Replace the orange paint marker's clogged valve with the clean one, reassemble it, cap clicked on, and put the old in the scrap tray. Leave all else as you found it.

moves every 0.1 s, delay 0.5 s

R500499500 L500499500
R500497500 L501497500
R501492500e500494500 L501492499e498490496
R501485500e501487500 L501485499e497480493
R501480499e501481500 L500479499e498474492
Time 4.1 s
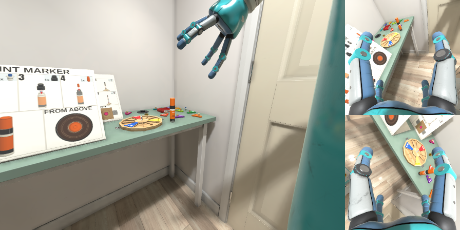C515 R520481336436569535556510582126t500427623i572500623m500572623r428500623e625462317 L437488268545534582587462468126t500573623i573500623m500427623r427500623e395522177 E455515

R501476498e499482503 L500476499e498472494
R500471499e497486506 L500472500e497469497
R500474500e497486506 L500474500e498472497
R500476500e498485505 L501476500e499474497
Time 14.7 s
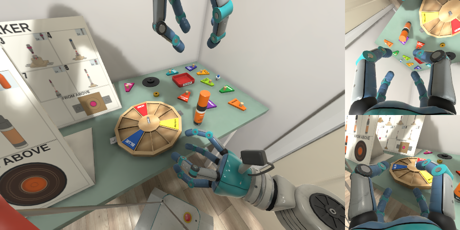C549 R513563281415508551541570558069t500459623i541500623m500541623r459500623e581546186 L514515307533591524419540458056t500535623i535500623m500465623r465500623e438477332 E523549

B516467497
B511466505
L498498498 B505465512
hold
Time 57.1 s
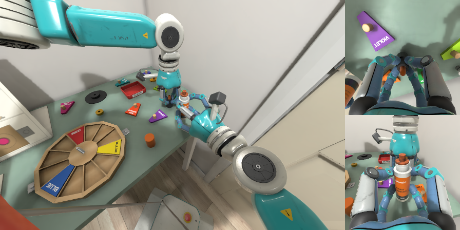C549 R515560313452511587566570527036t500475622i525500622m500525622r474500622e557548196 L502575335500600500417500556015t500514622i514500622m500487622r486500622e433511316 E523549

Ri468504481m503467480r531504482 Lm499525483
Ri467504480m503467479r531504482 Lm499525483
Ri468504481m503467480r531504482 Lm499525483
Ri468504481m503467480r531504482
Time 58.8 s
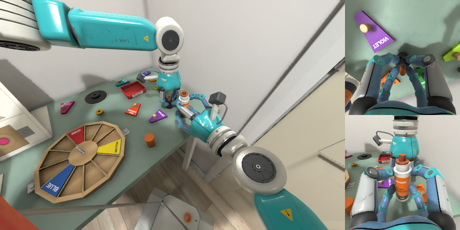C549 R515560313452511587566570527036t500475622i525500622m500525622r474500622e557548196 L502577335500600500417500556025t500520622i519500622m500482622r481500622e433511316 E523549

Ri468504481m503467480r531504482 L500479500m500499500
Ri468504481m503467480r531504482 L499475499
Ri468504481m503467480r531504482 L500469498500501500500
Ri467504480m503467479r531504482 L502459495500503500500
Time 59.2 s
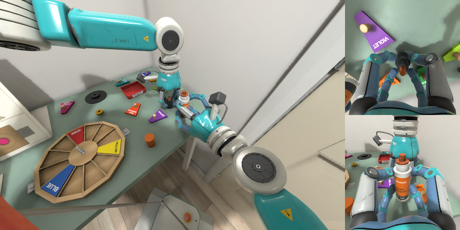C549 R515560313452511587566570527036t500475622i525500622m500525622r474500622e557548196 L502576335500600500417500556033t500524623i523500623m500477623r477500623e433511316 E523549

Ri468504481m503467480r531504482 L506452488500505500500
Ri468504481m503467480r531504482 L512448476499506499500
Ri468504481m503467480r531504482 L517452464499507499500
Ri468504481m503467480r531504482 L520462456500507499500
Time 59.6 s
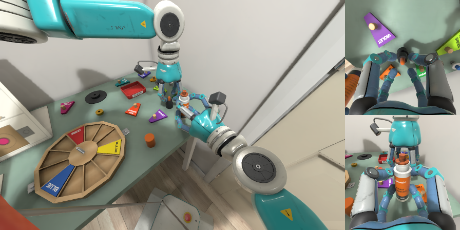C549 R515560313452511587566570527036t500475622i525500622m500525622r474500622e557548196 L502566335500600500418500557034t500524623i523500623m500476623r477500623e432507318 E523549

Ri468504481m503467480r531504482 L520479458500506499500
Ri468504481m503467480r531504482 L513501472
Ri468504481m503467480r531504482 L506516486499502500500
Ri468504481m503467480r531504482 L502519495
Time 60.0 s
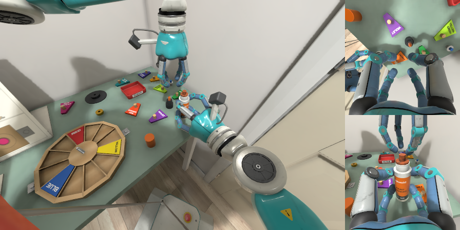C549 R515560313452511587566570527036t500475622i525500622m500525622r474500622e557548196 L506546326501600500423501563034t500524623i523500623m500476623r477500623e434500322 E523549

Ri468504481m503467480r531504482 L501514499
Ri468504481m503467480r531504482 L500507499
Ri468504481m503467480r531505482
Ri468504481m503467480r531505482
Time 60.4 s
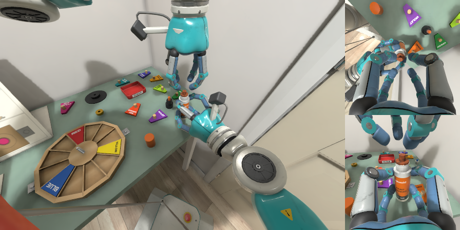C549 R515560313452511587566570527036t500475622i525500622m500525622r474500622e557548196 L512544313502600499427502568034t500524623i523500623m500476623r477500623e441502321 E523549

Ri467504481m503467480r531505482
Ri468504481m503467480r531505482 Lt500495500i495500500m500505500r505500500
Ri469504482m503467481r531505482
Ri467504481m503467480r531505482 Lt500495500i495500500m500505500r505500500
